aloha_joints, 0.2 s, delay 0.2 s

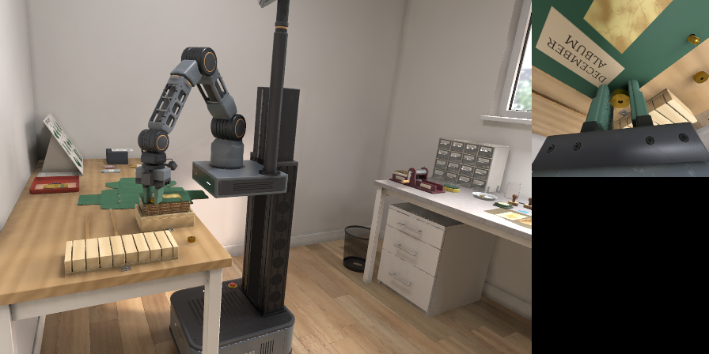R joints -35 35 112 0 33 163, 408 242 102, 1 0 -100, -78 62 0, 24. Torso joints 551. Base. Camera 612 1355 460, -47 -85 -23, -88 47 8
[-0.608, 0.606, 1.954, -0.002, 0.576, 2.850, 0.25, 0.551, 0.000, 0.000, 0.000]

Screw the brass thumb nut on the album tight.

[-0.608, 0.607, 1.953, -0.002, 0.576, 2.851, 0.42, 0.551, 0.000, 0.000, 0.000]
